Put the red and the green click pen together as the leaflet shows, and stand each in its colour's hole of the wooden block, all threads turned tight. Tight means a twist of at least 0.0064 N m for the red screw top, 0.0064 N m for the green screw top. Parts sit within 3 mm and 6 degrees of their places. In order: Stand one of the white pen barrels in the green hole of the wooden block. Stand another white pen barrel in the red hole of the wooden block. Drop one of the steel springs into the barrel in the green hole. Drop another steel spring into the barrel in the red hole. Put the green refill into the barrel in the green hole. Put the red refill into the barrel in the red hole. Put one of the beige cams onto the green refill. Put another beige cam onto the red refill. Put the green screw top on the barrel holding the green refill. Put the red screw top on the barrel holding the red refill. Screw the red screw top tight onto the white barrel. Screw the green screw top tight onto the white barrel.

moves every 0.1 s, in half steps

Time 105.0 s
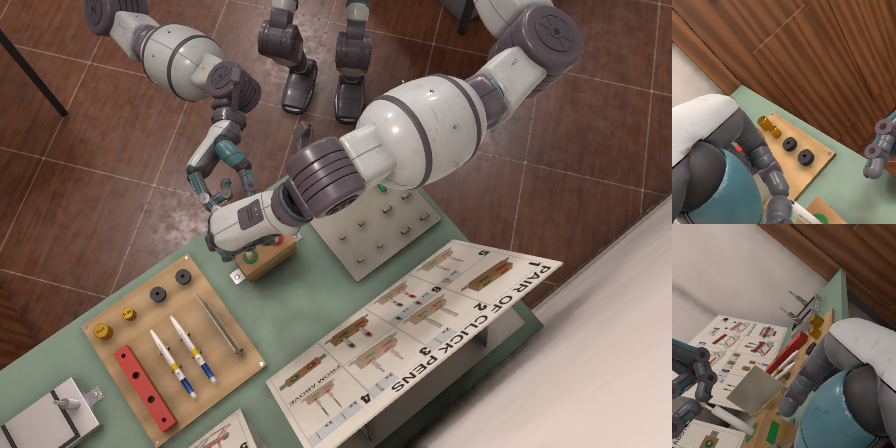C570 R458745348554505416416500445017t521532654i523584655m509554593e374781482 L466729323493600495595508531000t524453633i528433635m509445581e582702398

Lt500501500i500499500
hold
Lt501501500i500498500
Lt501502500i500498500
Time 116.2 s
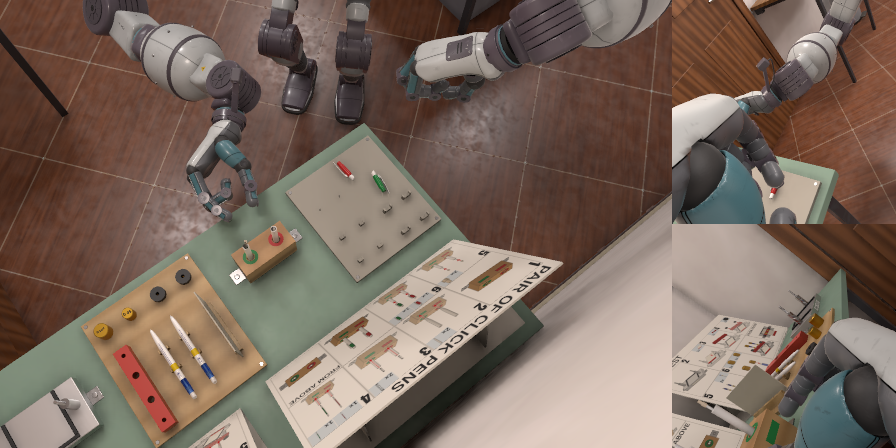C570 R458745348555505416416500445017t521532654i523584655m509554593e374780482 L545715387499600498600501490010t524464633i526420636m509446593e646694452

L577522572504516499500
L577526574504516499500
L575528574504516499500
L571534573504516499500
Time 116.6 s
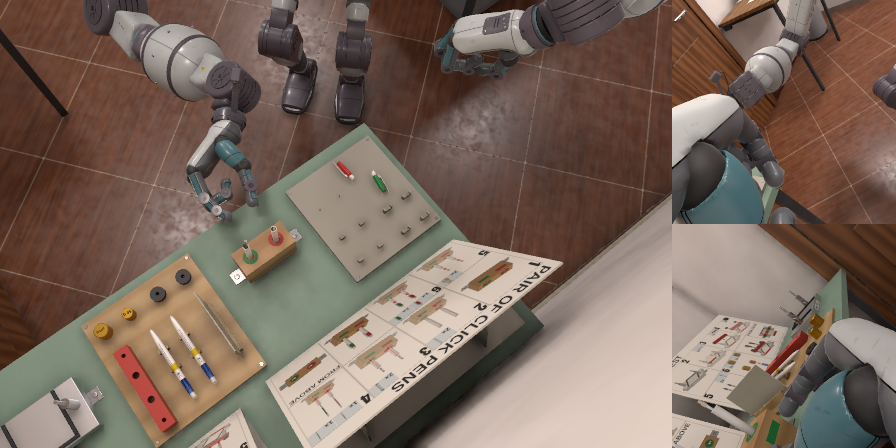C570 R458745348555505416416500445017t521532654i523584655m509554593e374780482 L561721403499600499598500478010t524464633i526420636m509446593e655690473

L567542572504518499500
L558552573504518499500
L550562571504518499500e514478577
L538572568506518498500
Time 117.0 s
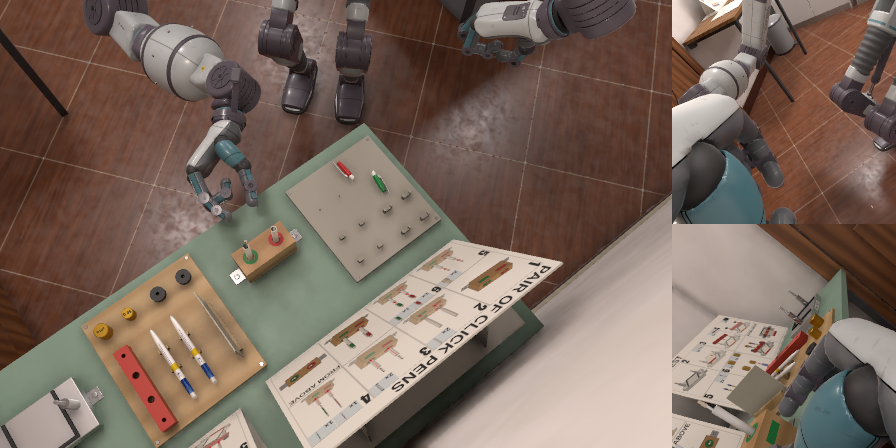C570 R458746348555505416416500445017t521532654i523584655m509554593e374780482 L573733418500600500594500465010t524464633i526420636m509446593e660684493

L529578565506518498500
L517584560507518496500
L508588556507518496500
L498592551507516496500
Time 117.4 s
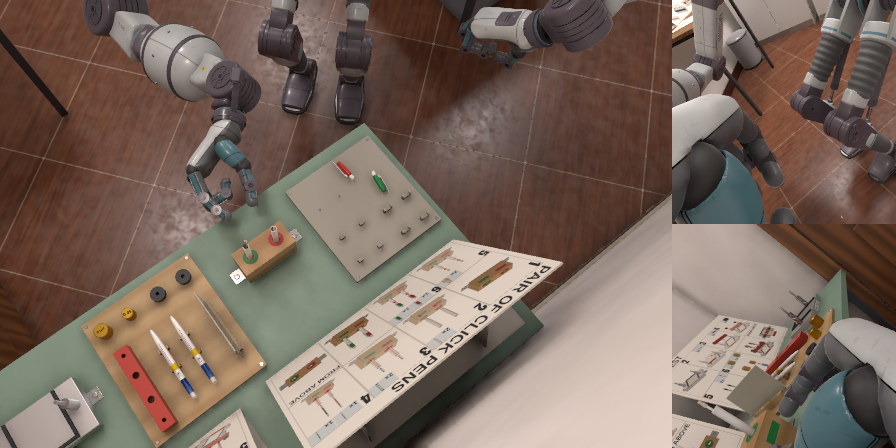C570 R458745348555505416416500445017t521532654i523584655m509554593e374781482 L576752432502600505588500453010t524464633i526420636m509446593e660681500

L490594546507516496500
L482596540507516496500
L478596538505514496500
L478594538505514496500
